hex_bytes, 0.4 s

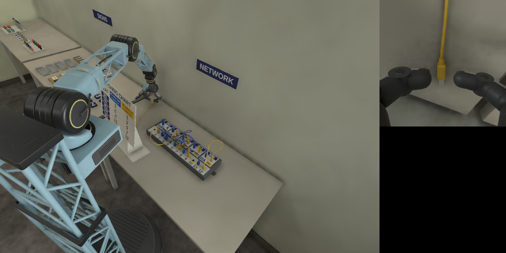R -241 1017 1358, 0 100 1, -94 0 33, 27, tips 0 -26 158, 30 123 159, 0 24 160, -30 124 157. Base. Camera 1050, 4 69 73, 100 -6 0

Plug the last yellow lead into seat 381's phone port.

80380096F7FC7E1797D1C800800800800800800800800800800800800800800800
